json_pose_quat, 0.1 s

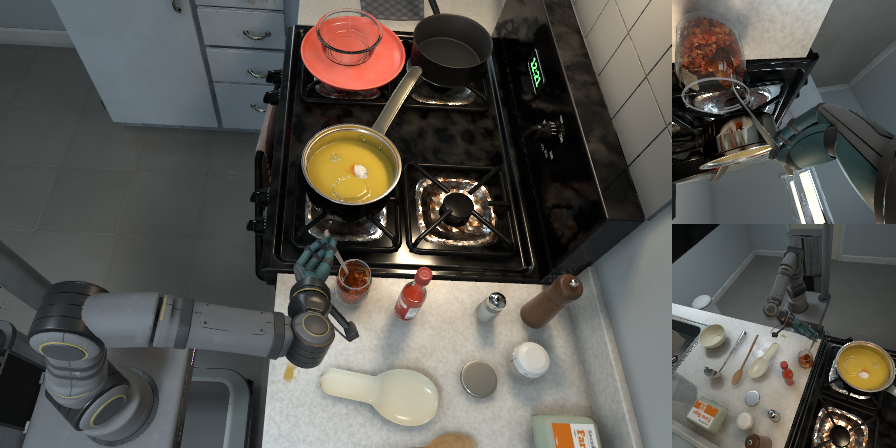R 459 246 1060, 49 87 -1, -67 37 -64, 0, tips 13 34 104, 20 46 106, 5 45 105. Camera 439 -152 1833, 4 49 -87, 100 2 5
{"arm": {"position": [0.459, 0.246, 1.060], "rotation": [0.691, -0.548, 0.454, 0.126], "gripper": 0.000, "thumb": [0.013, 0.034, 0.104], "index": [0.020, 0.046, 0.106], "middle": [0.005, 0.045, 0.105]}}

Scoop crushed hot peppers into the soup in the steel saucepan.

{"arm": {"position": [0.451, 0.252, 1.053], "rotation": [0.695, -0.589, 0.408, 0.063], "thumb": [0.013, 0.041, 0.101], "index": [0.019, 0.041, 0.104], "middle": [0.005, 0.043, 0.104]}}
